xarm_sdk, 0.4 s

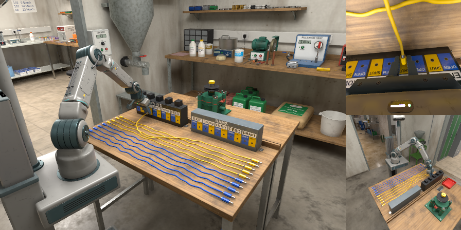R 648 310 53, 49 7 -87, -14 99 0, 17. Base. Camera -186 -860 664, 61 68 -41, 73 -68 -4
arm.set_servo_cartesian([648.1, 310.2, 53.1, 179.7, 29.5, -172.2])
arm.set_gripper_position(131)
base.move(0.0, 0.0, 0.0)

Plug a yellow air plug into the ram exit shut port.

arm.set_servo_cartesian([641.7, 308.8, 60.2, 179.7, 29.5, -172.2])
arm.set_gripper_position(211)
base.move(-0.2, 0.0, 0.0)
